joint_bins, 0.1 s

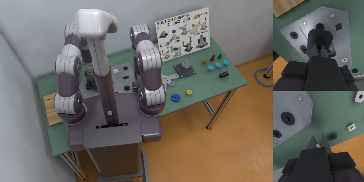R joints -7 32 49 111 0 -13 12, 281 -162 91, 0 0 -100, -9 -100 0, 23. L joints -13 44 23 107 0 7 85, 386 115 120, 0 0 -100, 95 -32 0, 13. Torso joints 889. Base. Camera -483 -50 1365, 53 -6 -85, -12 -99 0

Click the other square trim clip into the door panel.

141 129 130 128 128 125 115 63 125 131 126 124 130 131 140 0 128 128 128 128
